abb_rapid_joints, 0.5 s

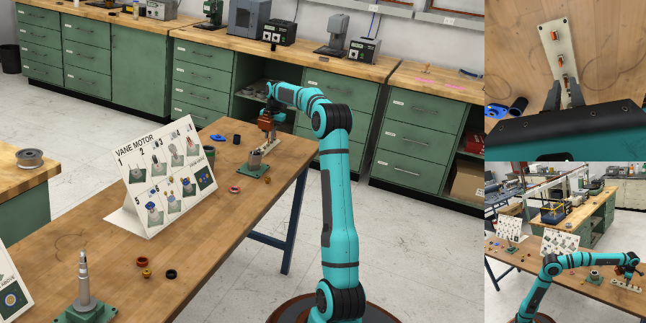R joints 64 25 77 0 77 -139, 434 -756 55, 0 0 -100, -97 25 0, 18. Camera 267 1308 924, 12 -89 -44, -98 -18 11
MoveAbsJ [63.8,25.2,77.4,0.2,77.0,-139.1], vmax, fine, tool0;
g_MoveTo 17.7;

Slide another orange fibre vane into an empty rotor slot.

MoveAbsJ [63.8,25.1,76.5,0.2,78.1,-139.1], vmax, fine, tool0;
g_MoveTo 0.0;
